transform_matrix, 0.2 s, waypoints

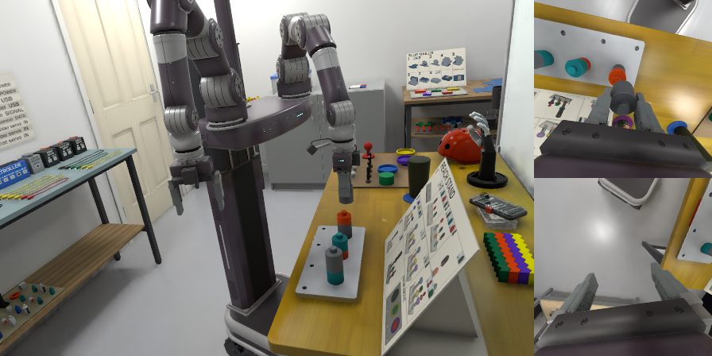R 174 -445 982, 0 -1 -100, 78 62 0, 94. L 389 -85 909, 0 1 -100, -34 94 1, 40. Base. Camera 850 -964 1364, -61 70 -37, 79 60 -13
right matrix: -0.622 0.783 0.001 0.174 0.783 0.622 -0.008 -0.445 -0.006 -0.004 -1.000 0.982; gripper: 0.094
left matrix: -0.940 -0.340 0.002 0.389 -0.340 0.940 0.007 -0.085 -0.004 0.006 -1.000 0.909; gripper: 0.040
base: 0.000 0.000 0.000

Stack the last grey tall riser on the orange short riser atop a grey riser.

right matrix: -0.622 0.783 0.001 0.174 0.783 0.622 -0.008 -0.445 -0.007 -0.004 -1.000 0.982
left matrix: -0.940 -0.341 0.005 0.389 -0.341 0.940 -0.004 -0.102 -0.003 -0.006 -1.000 0.898; gripper: 0.030
base: 0.000 0.001 0.000
